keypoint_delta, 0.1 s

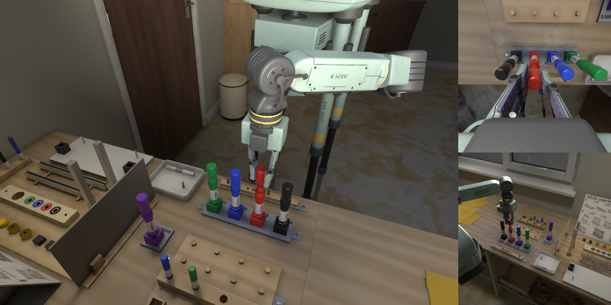R 65 429 463, 0 100 0, -92 0 38, 23. Base. Camera 1355, -1 62 79, 100 2 0

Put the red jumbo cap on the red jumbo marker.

R500520500479500509521500491
